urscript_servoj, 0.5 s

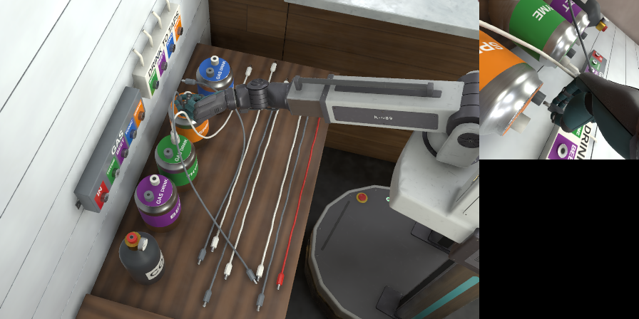R joints -12 71 79 111 -29 155, 760 226 985, 99 3 -11, -4 100 -5, 11, tips 13 33 122, 23 59 122, 6 59 124, -8 29 64, -17 31 56. Torso joints 708. Base. Camera 168 864 2155, 26 -42 -87, -85 -53 0
servoj([-0.2066, 1.2420, 0.079, 1.9359, -0.5064, 2.7014])
rq_move(224)
set_thumb([0.013, 0.033, 0.122])
set_index([0.023, 0.059, 0.122])
set_middle([0.006, 0.059, 0.124])
set_ring([-0.008, 0.029, 0.064])
set_little([-0.017, 0.031, 0.056])
set_torso([0.708])
set_base([0.000, 0.000, 0.0000])

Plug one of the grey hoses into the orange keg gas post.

servoj([-0.2068, 1.2616, 0.076, 1.8274, -0.4854, 2.8169])
rq_move(255)
set_thumb([0.017, 0.056, 0.112])
set_index([0.021, 0.050, 0.119])
set_middle([0.005, 0.046, 0.118])
set_ring([-0.008, 0.029, 0.063])
set_little([-0.017, 0.031, 0.057])
set_base([0.000, 0.000, 0.0001])
